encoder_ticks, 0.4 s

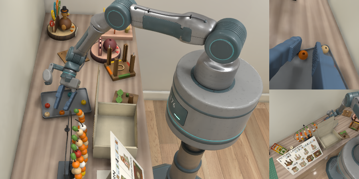R joints 46 89 62 64 61 29, 589 -295 55, 50 62 -61, 80 -59 5, 29. Torso joints 426. Base. Camera 734 757 1218, -32 -64 -70, -93 35 10
2569,3062,2754,2781,2738,2379,29,426,0,0,2048

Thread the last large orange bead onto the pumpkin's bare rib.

2566,3073,2744,2784,2735,2379,29,426,0,0,2048
